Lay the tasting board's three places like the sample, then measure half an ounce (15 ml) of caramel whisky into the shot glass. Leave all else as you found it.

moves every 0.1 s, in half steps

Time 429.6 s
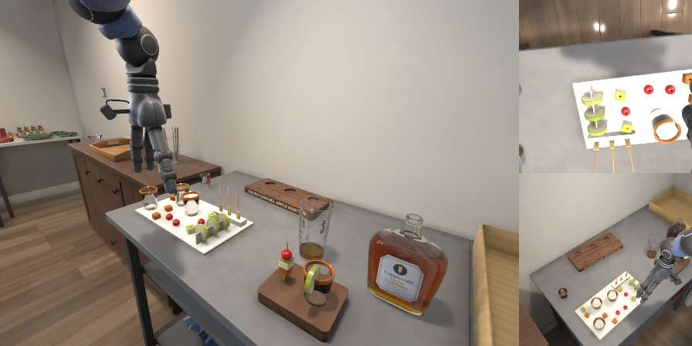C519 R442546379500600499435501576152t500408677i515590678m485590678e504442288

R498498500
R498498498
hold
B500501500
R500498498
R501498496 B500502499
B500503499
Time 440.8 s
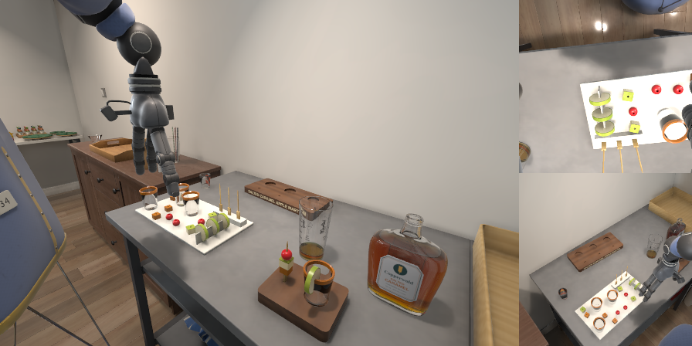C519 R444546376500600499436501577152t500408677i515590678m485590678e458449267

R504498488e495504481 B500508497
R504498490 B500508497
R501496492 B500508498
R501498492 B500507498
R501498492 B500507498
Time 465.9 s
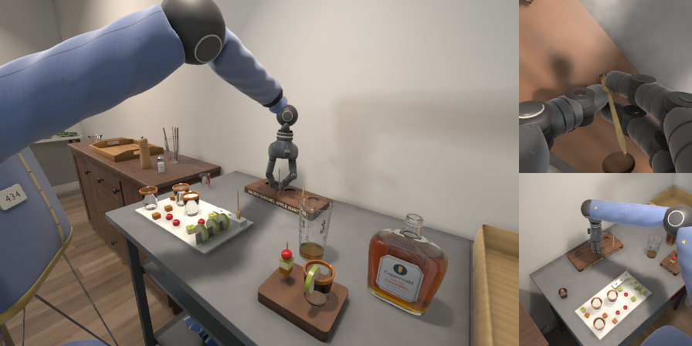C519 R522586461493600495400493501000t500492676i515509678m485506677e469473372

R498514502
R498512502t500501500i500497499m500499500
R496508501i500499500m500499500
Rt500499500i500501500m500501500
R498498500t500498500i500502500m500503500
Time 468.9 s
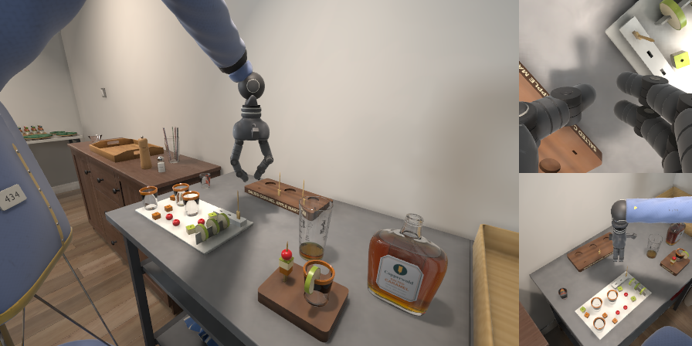C519 R494563426499600499401499487018t500479677i515520678m485519678e463448323

R446504435502492498500e498498425
R459502453500494500500e498500447
R477500476
hold
hold
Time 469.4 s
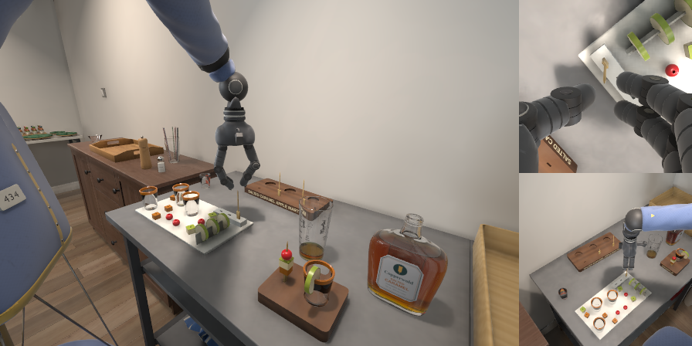C519 R485564415501600500401501483018t500479677i515520678m485519678e462447311

hold
R498528500
R498558500
R498578502e533542509
R498574502e531538509
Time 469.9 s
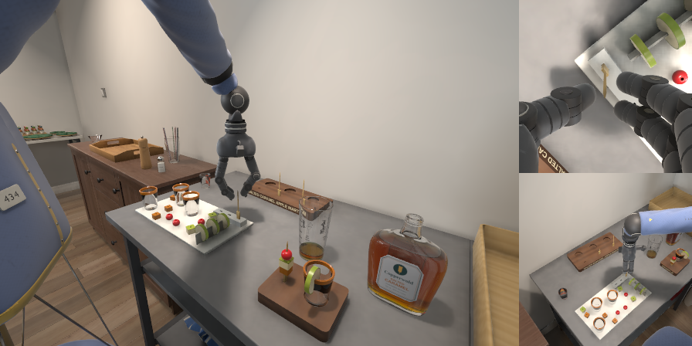C519 R485574415500600499401500483018t500479677i515520678m485519678e466453312

R496566501e527536506
R496554501e526534504
R498542502e520528503
R498530502e514520502
R498514502
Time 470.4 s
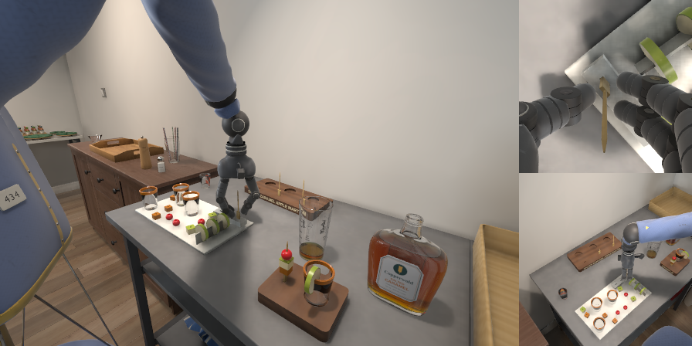C519 R485589415500600500401500483018t500479677i515520678m485519678e471460314

hold
R498498500
Rt500506500i500495500m500494500
hold
Rt500506500i500494500m500494500
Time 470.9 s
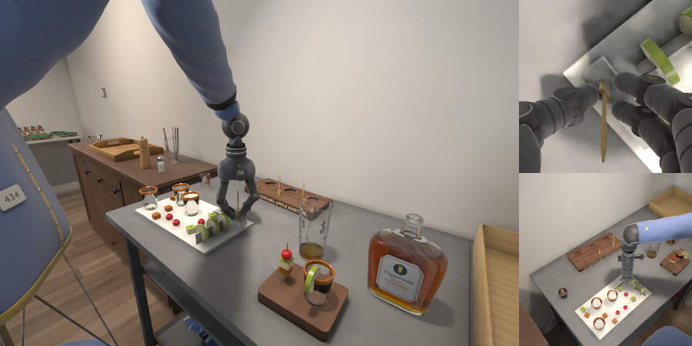C519 R485589415500600500401500483010t500484677i515516678m485516679e472460314

Rt500506500i500494500m500494500
Rt500505500i500494500m500494500
Rt500505500i500494500m500494500
Rt500503499i500498499m500497499
Rt500505498i500497498m500497498
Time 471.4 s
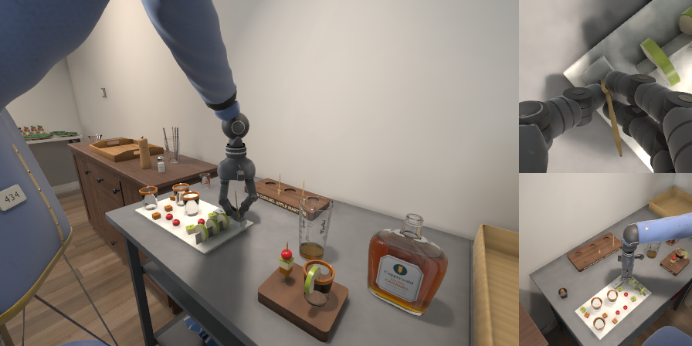C519 R485589415500600500401500483000t500490677i515509679m485508679e471460314

Rt500504498
Ri500497499m500498499
hold
R496486501
R496468501
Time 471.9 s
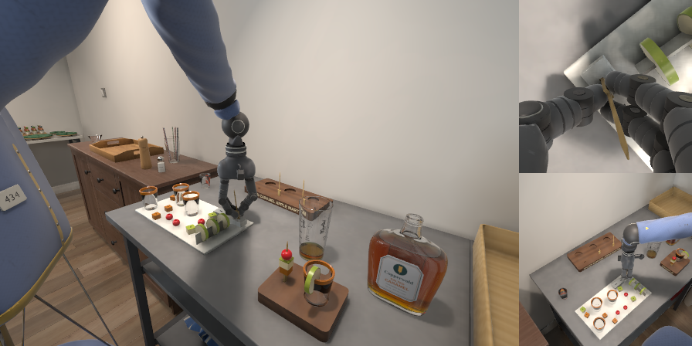C519 R485588415500600500401500483000t500491676i515509678m485506677e471460314

R499456504
R500452510
R507460532500502502500
R514470563498504502500e497490560
R520480590497508504500e499496593
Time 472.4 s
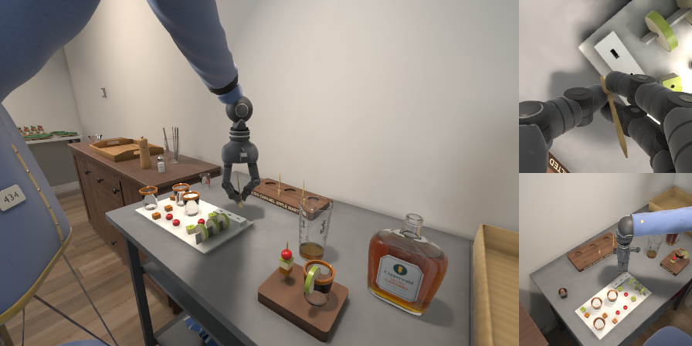C519 R488578424499600499401499485000t500491676i515509678m485506677e469455319

R522484605495508503500
R525488609498508502500
R525490611498508502500t500504499i500497499
R525490609498510502500t500504498i500496498m500498499
R525490609498510502500t500505498i500495498e483522621
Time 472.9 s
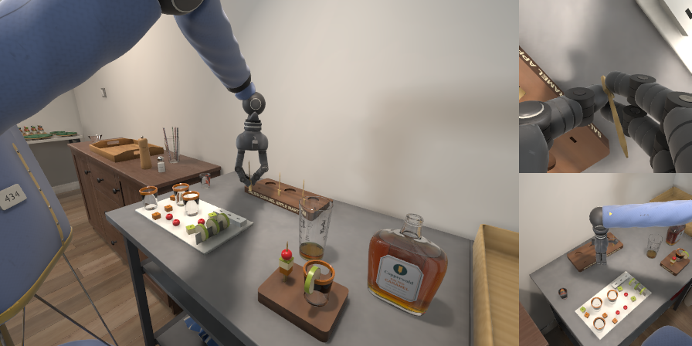C519 R495576452495600496400495494000t500491676i515509678m485506677e468458349

R527490612498508502500t500505498m500497499e474522623
R525490611498508502500t500506497i500494498m500497499
R524498601498508500500m500496499
R519514584500506500500
R514532555500504500500
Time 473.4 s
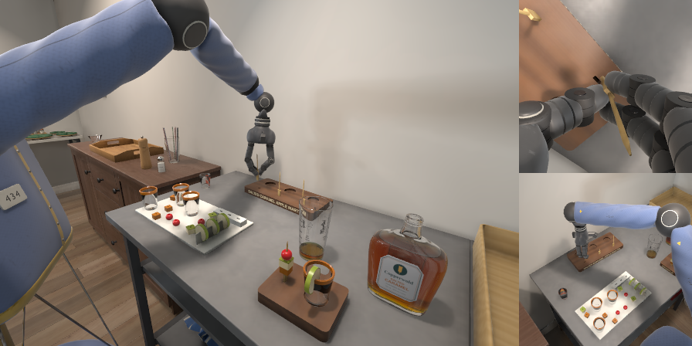C519 R502577478492600494400492500000t500492676i515508678m485505677e460466380

R506542525
R501536506
R498518500t500504499i500496499m500499500
Rt500502499i500497499m500501500
hold
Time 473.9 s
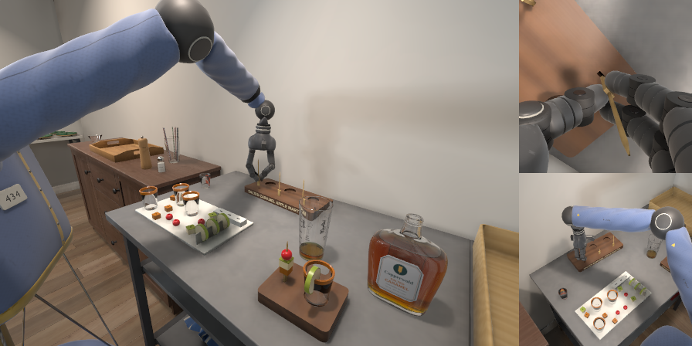C519 R502583480492600495400493500000t500491676i515509678m485506677e462471384

Rt500502499
R500502500
R500510498
R500510498
hold
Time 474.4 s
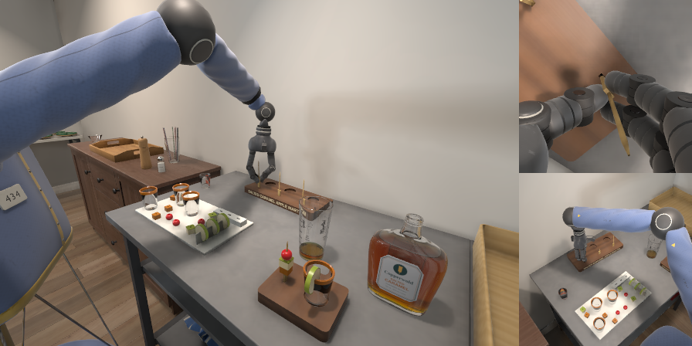C519 R503585480493600495400493500000t500491676i515509678m485506677e462472384

hold
R498498500
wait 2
R498500502
R498502502
R498502500
R498502500
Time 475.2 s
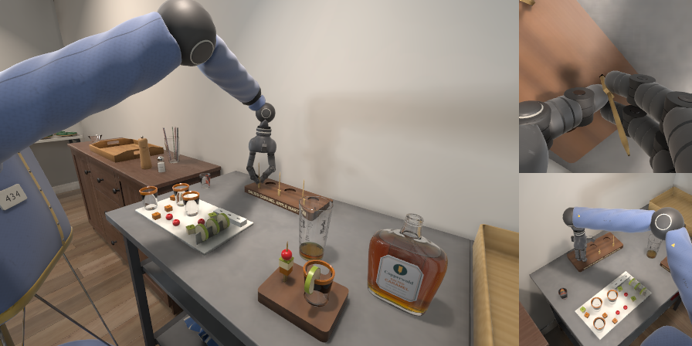C519 R503585479493600495400493500000t500491676i515509678m485506677e463472384

R498502500
R498504502
hold
hold
hold
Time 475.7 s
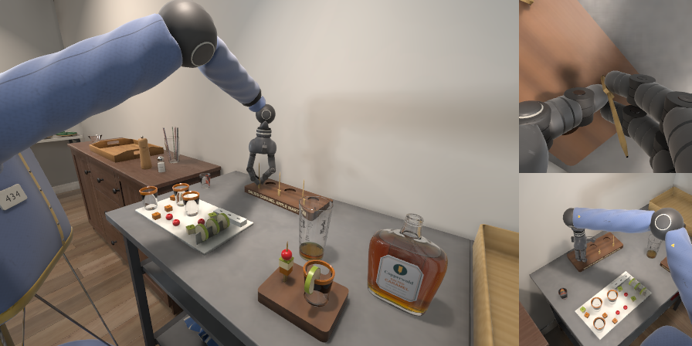C519 R503586480493600495400493500000t500491676i515509678m485506677e463473384

R496504499
R496510499
R498514500
R498512500i500498499
Rt500501500i500499500
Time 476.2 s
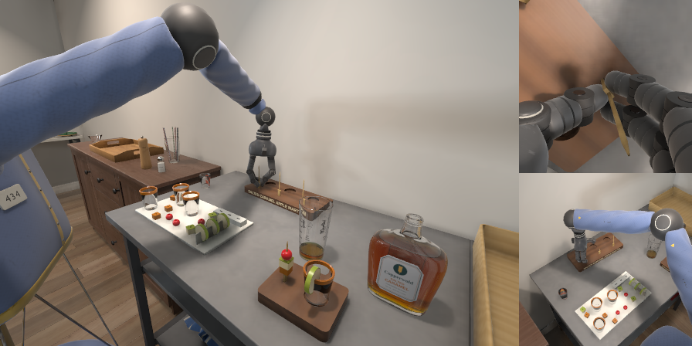C519 R503589479493600495400493500000t500491676i515509678m485506677e464475384

Rt500499500i500501500m500501500
R498498502t500498500i500502500m500503500
Rt500496500i500504500m500504500
Rt500495500i500505500m500505500
R498498500t500491500i500508500m500509501
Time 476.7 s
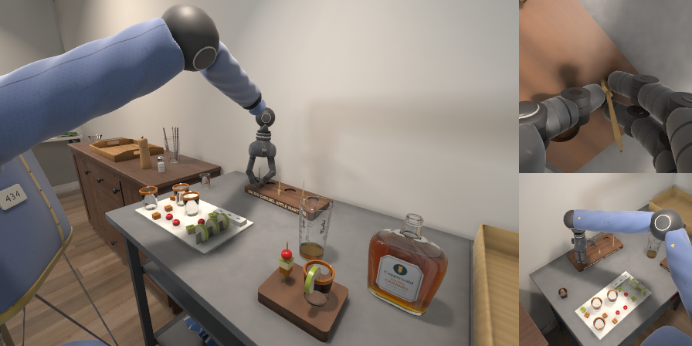C519 R503590480493600495400493500002t500487677i515512678m485509677e464475384

Rt500493500m500508501
Rm500506501
Rm500503500
Rm500502500
hold
hold
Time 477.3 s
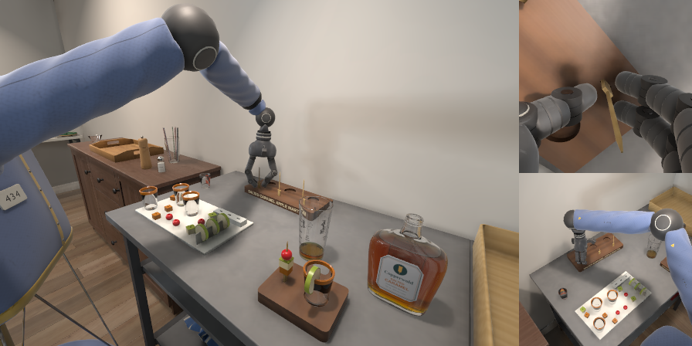C519 R503590479493600495400493500016t500480677i515519678m485518678e464475384

R498472500
R498444500
R498424502
R496424501e470464511
R492426497
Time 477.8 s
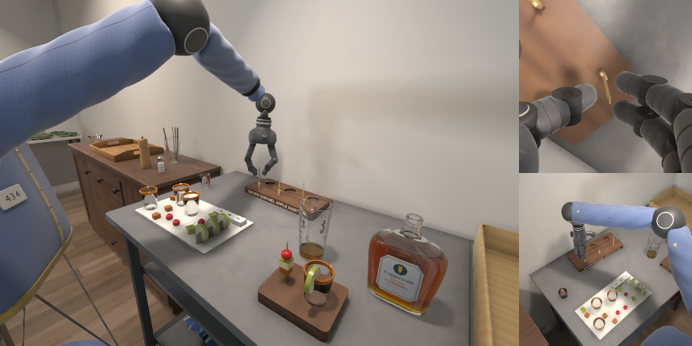C519 R503574479493600495400493500016t500480677i515519678m485518678e460468384

R485430490t500496500i500504500m500504500
R461452467500502498500t500487500i500512500m500513500
R436478443500504498500t500480500i500520500m500520500
R421494427503504496500t500478500i500522500m500522500
R415504426502504498500i500516500e528480399
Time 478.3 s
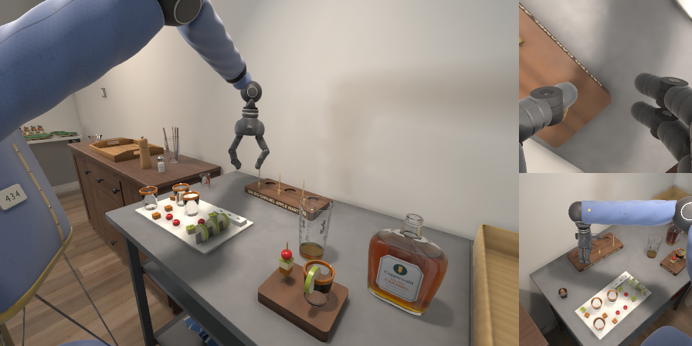C519 R489567467496600497400496503059t500458677i515539678m485539678e461458368

R411508425502504498500
R411508425
R413508425500502500500
R413508425500504500500m500501500e514496423
R413510425502504498500e512496425
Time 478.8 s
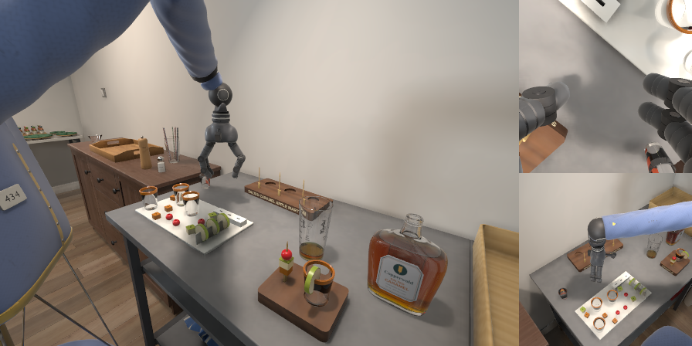C519 R467569448498600499400498506068t500454677i515545678m485544678e466454344

R413508425502504498500e509498429
R413508425e508502435
R416508430500502500500e507502442
R432508445500502500500e505502456
R452504460
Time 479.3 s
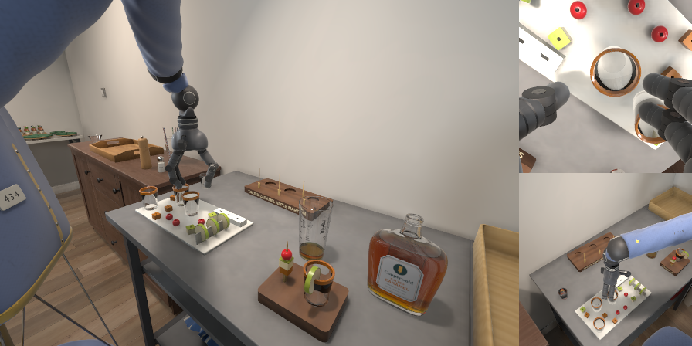C519 R447572430501600501400501508068t500454677i515545678m485545678e466452327

R475502482500502502500
R491500494
hold
hold
R500522500
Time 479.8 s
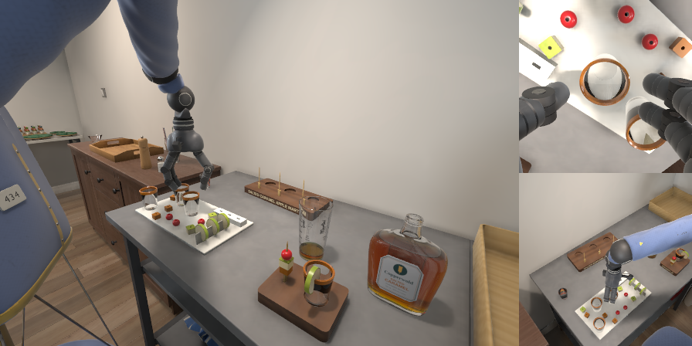C519 R445572428500600501400500509069t500454677i515545678m485545678e467453325

R500544498
R500552500
R500542502
R498532500e511516510
R498522500
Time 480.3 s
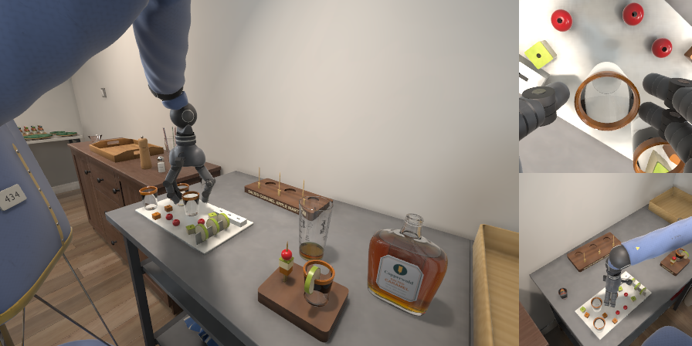C519 R446584428500600500400500509069t500454677i515545678m485545678e471459328

R496510501
hold
R498498502
Rt500504500i500496500m500496500
Rt500505500i500495500m500495500
Rt500505500i500495500m500495500
Rt500505500i500495500m500495500
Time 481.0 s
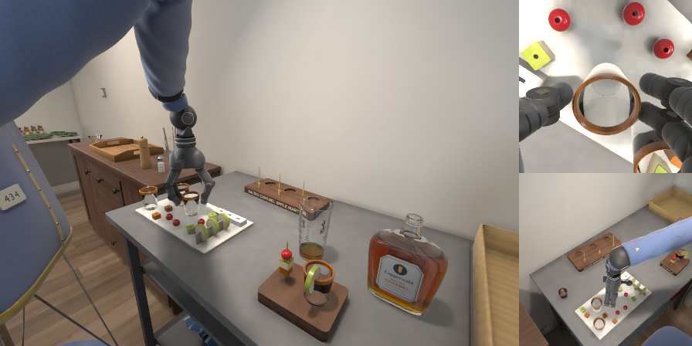C519 R446585428500600500400500509060t500458677i515541678m485541678e472460329

Rt500505500i500494500m500495500
Rt500505500i500494500m500495500
Rt500505500i500494500m500495500
Rt500505500i500494500m500495500
Rt500505500i500494500m500495500
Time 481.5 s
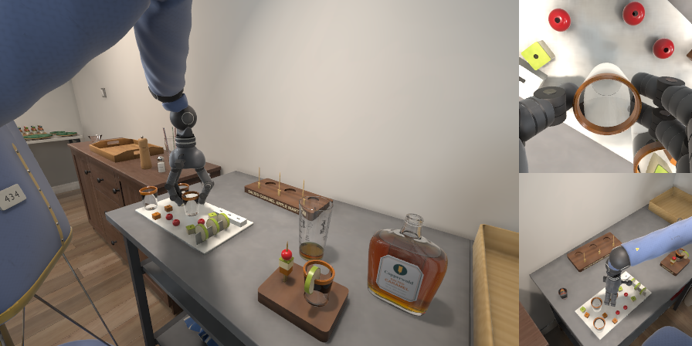C519 R446585428500600500400500509046t500465677i515533679m485533678e472460329

Rt500500499i500499500m500499500
Rt500505498i500496498m500497499
Rt500510497i500493497m500494498
Rt500514497i500490497m500491498
hold
Rt500512497
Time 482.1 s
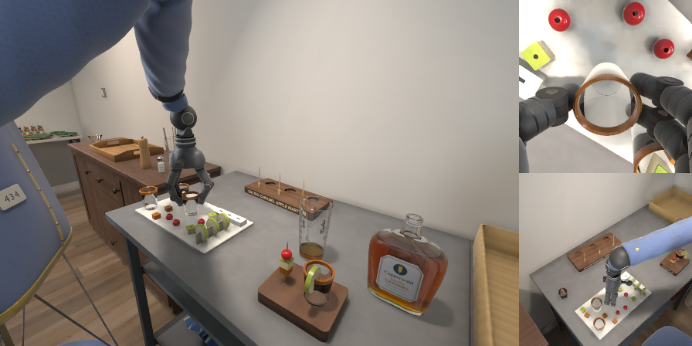C519 R446585428500600500400500509043t500467676i515532678m485532678e472460329

hold
hold
R502472502
R512448504
R537438510498506500500
R567444515498514500500e488482488
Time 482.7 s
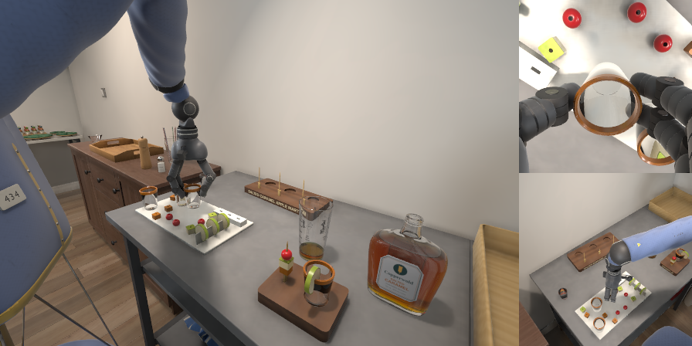C519 R449577429500600500401500510043t500467676i515532678m485532678e469456326

R586450522500518500500e491488493
R594452523500518500500e494492497
R594454521500518500500e495494507
R596456523500518498500e494494513
R594456523500518498500e495494519
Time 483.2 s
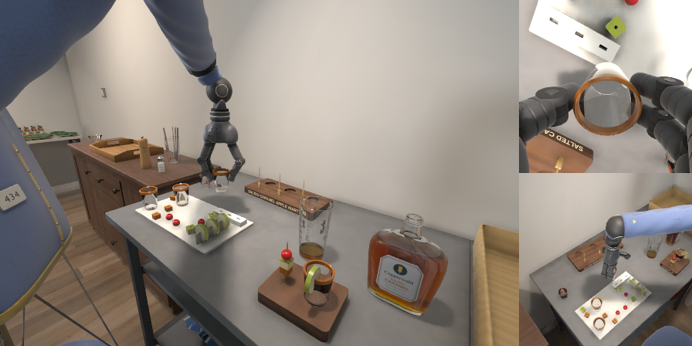C519 R474565434499600500404499526043t500467676i515532678m485532678e467454326

R596458523500518498500e483480530
R596462523500518498500e473470540
R598466524500518498500e481482546
R599470524500518498500e496502548
R603478525500518498500e504514553
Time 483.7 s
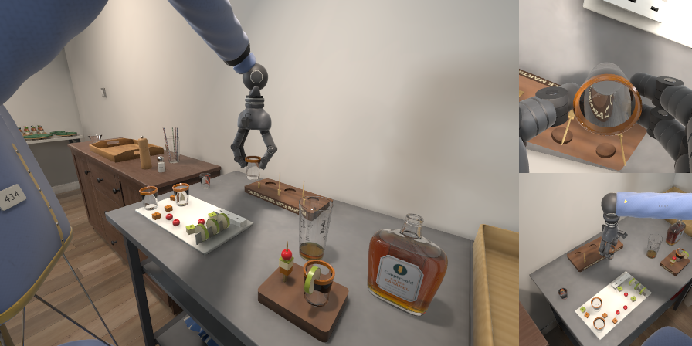C519 R500556440498600501409498542043t500467676i515532678m485532678e463449336

R603486525500518498500e507520560
R601490524500518498500e508526566
R601496524498520498500e509532572
R601504524499520496500e510540579
R601514526501520496500e513550583
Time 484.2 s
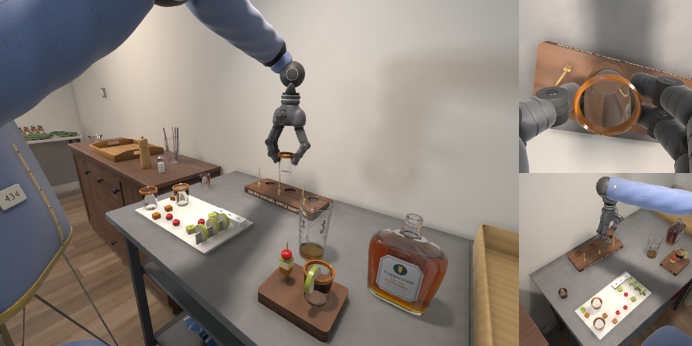C519 R528554446498600501418498557043t500467676i515532678m485532678e465456353

R598526524500520498500
R590544522500518498500
R578560520500516498500
R558570515499514496500
R537570510499510496500
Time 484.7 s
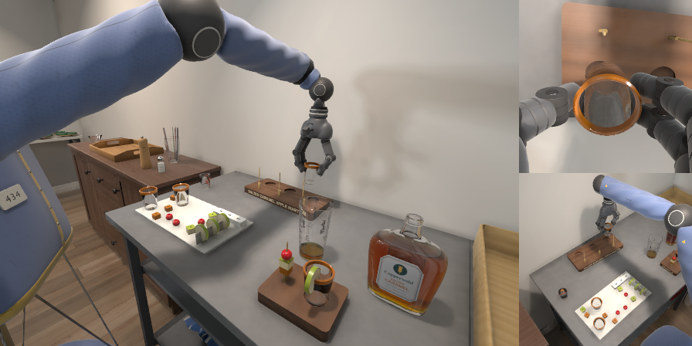C519 R551567451498600501428497569043t500467676i515532678m485532678e469473372

R517562505
R504552503500502498500
R498530502
hold
hold
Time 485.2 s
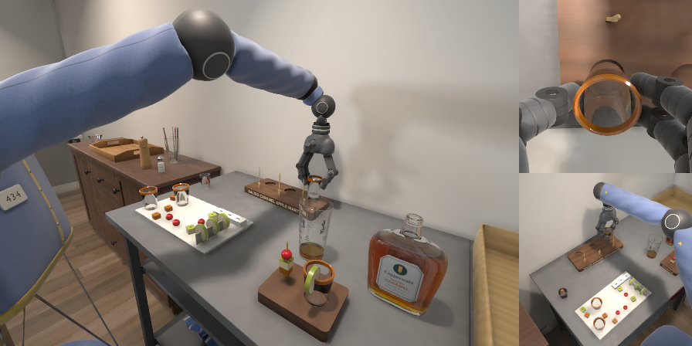C519 R553578451499600501429498571043t500467676i515532678m485532678e473480372

hold
hold
hold
R498500500
hold
hold
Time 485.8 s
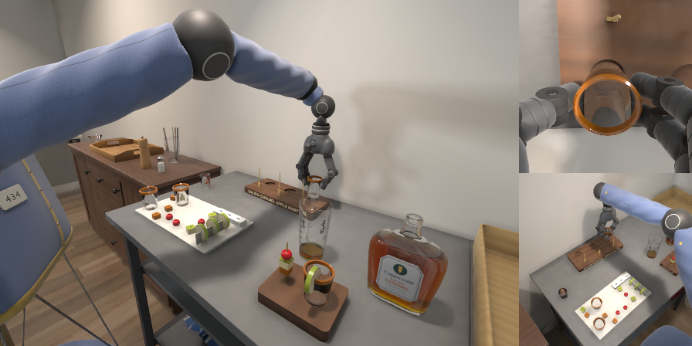C519 R553578451499600501429498571043t500467676i515532678m485532678e473480372

R496496499
hold
hold
R495508503
R495518505
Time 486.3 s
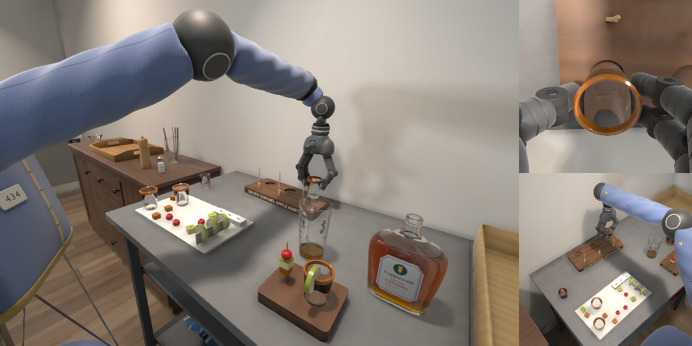C519 R553579451499600501429498571043t500467676i515532678m485532678e473480372

R495522503
R498516502t500508498i500493499m500493498
R498508502t500503500i500498500m500498500
Rt500499500i500501500m500501500
Rt500498500i500502500m500502500
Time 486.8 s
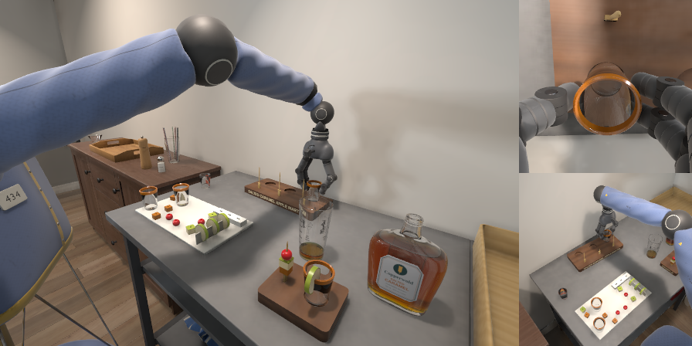C519 R553583452499600501429498571046t500465677i515533678m485534678e474482371

Rt500497500i500503500m500503500
Rt500496500i500504500m500504500
Rt500491500i500509500m500509500
hold
hold
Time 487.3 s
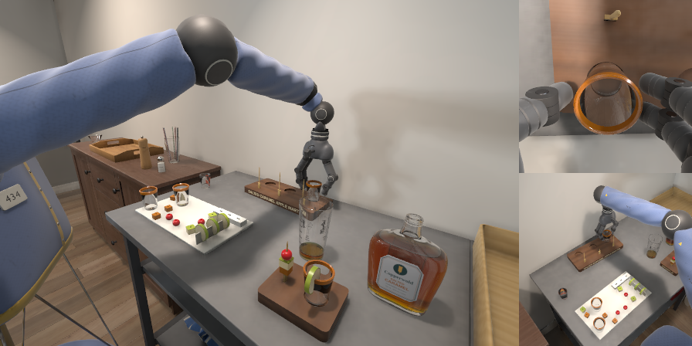C519 R553583452499600501429498571063t500456677i515542678m485542678e474483371

hold
hold
hold
R496472499
R494444499t500498500i500502500m500502500
R488426500e476466512
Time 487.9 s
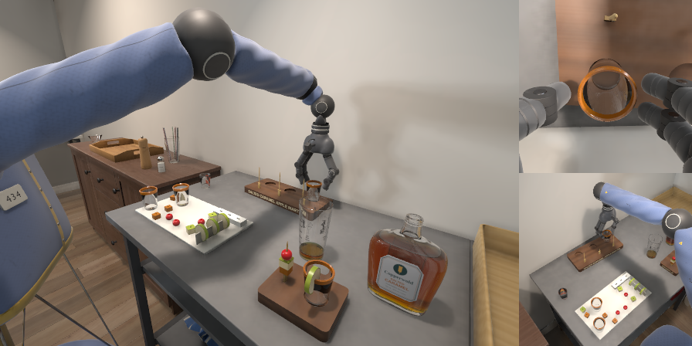C519 R553576452499600501429498571067t500454676i515544678m485544678e473480372

R474428500
R448432498
R419438497
R400454494
R391468495
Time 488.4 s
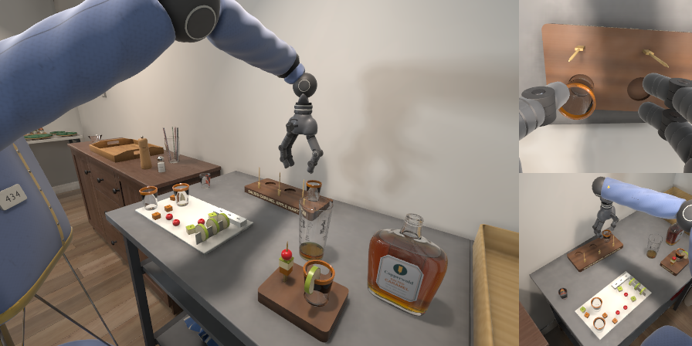C519 R535561451500600501429499571069t500454676i515545678m485545678e468465362

R387482496e488456446
R385490496e481452454
R385496496e487466457
R386500494500500502500e496482459
R386504494
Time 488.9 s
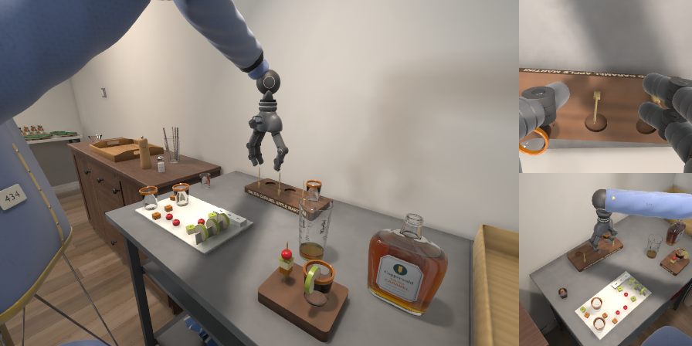C519 R506560450500600501429500571069t500454676i515545678m485545678e465454347

R385506496
R387508496
R387510496e501496484
R387514496498500502500
R385516496
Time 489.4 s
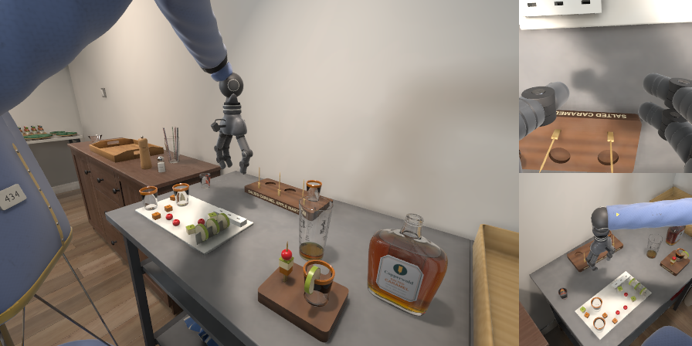C519 R477562448501600500429500571069t500454676i515545678m485545678e464452340

R387520496
R387522496e506508501
R387522496e503504507
R387522496e502506511
R387522496e503508517
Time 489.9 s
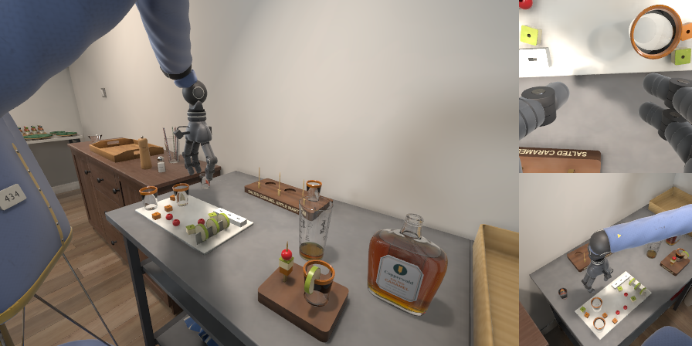C519 R448568447501600500429500571069t500454676i515545678m485545678e464452341

R393520495e503508521
R413516496e501508520
R438512498
R465506501
hold
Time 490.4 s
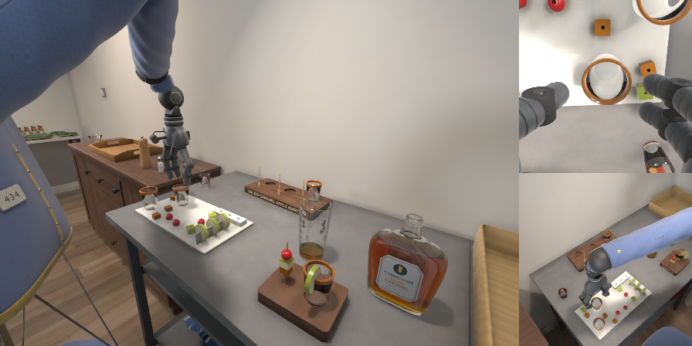C519 R432572446500600500430500571069t500454676i515545678m485545678e464453346

hold
hold
R498522500
R498546500
R498554500
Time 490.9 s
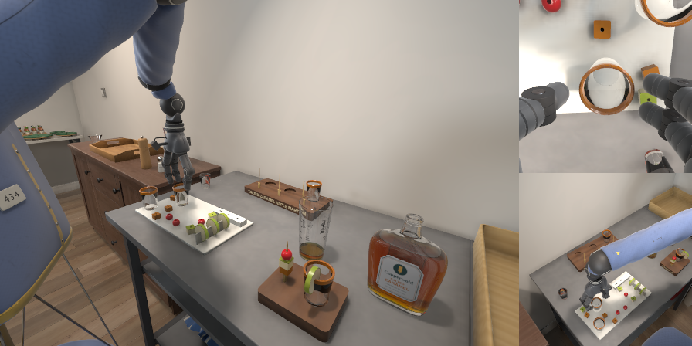C519 R432578446499600500429500571069t500454676i515545678m485545678e466456347

R498542502
R496532501
R496522501e505510509
R498512500e501502504
Re502502500
